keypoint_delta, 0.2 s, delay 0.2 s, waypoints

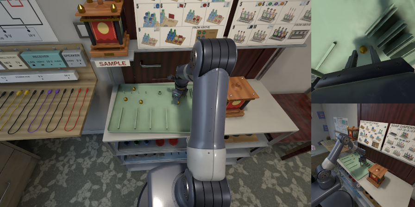R 141 658 548, 0 100 0, 51 0 86, 37. Base. Camera 691, 0 78 62, 100 0 0

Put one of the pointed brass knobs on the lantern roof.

R499514500502500500502500500 B500499500
